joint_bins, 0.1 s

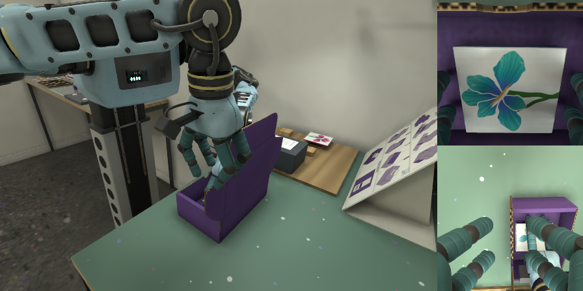R joints 96 38 -86 80 99 -95 -136, 541 -180 214, -2 10 -99, -100 1 3, 30, tips 19 -23 131, 19 23 131, -19 23 131, -19 -23 131. L joints 65 4 -79 72 63 -91 -25, 475 -40 27, 0 0 -100, 2 100 0, 109, tips 19 63 131, 19 -63 131, -19 -63 131, -19 63 131. Torso joints 698. Base. Camera 733 -418 416, -55 70 -45, 78 62 3

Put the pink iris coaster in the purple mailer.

128 128 128 128 128 128 128 68 128 128 128 128 128 128 128 128 128 128 128 128 132 129 132 133 131 121 131 249 128 128 128 128 128 128 128 128 128 128 128 128 128 128 128 128
